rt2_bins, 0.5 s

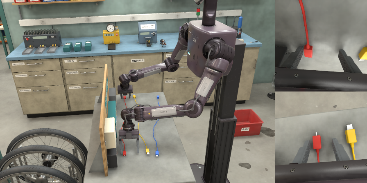R 497 -405 17, -5 -42 -91, -99 12 0, 49. L 550 228 17, 5 42 -90, -99 12 0, 80. Base. Camera 656 1340 974, -13 -88 -46, -99 16 -3

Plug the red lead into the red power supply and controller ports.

0 128 128 128 128 127 128 255 128 128 128 128 128 128 162 128 128 128
